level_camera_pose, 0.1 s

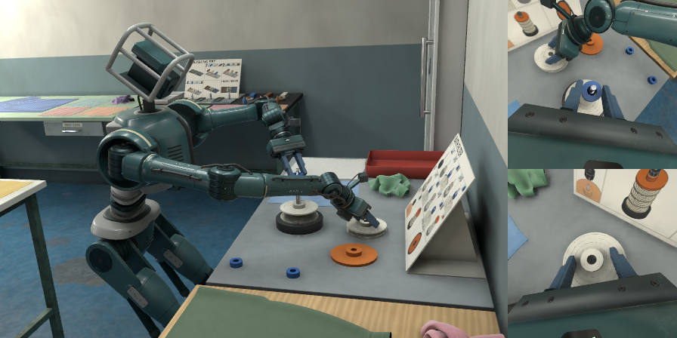R 300 676 1512, 57 71 40, 57 1 -82, 62. L 100 536 1583, 29 70 -65, -92 1 -40, 35. Base. Camera 712, -2 31 95, 100 6 0
R575669628557571540557501418062 L525634646529570435408501460035 B500500500

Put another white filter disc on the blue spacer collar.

R575669628557571540557501418058 L525638646529570435408501460031
